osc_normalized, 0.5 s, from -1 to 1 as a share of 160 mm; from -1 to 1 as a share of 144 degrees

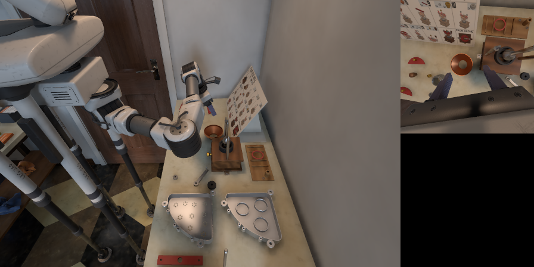R 626 197 233, 35 12 -93, 34 -94 0, 72. Base. Camera 622 -595 786, -5 74 -67, 100 2 -5

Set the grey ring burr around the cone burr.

[-0.277, 0.499, -0.447, -0.003, 0.000, 0.086, -0.30, 0.000, 0.000, 0.000]
